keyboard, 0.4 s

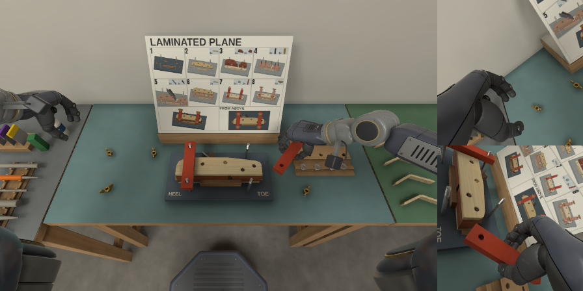R 218 553 331, -2 100 2, -78 -3 62, 27, tips 15 24 125, 24 66 126, 6 66 125, -10 42 56, -22 42 51. L -376 425 328, 0 100 0, -1 0 -100, 43, tips 15 -18 125, 24 -75 126, 6 -76 125, -10 -40 66, -21 -39 59. Base. Head 0 57. Camera 667, 0 84 54, 100 0 0

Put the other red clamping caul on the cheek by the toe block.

R> a49 r17 s20 q16 x15
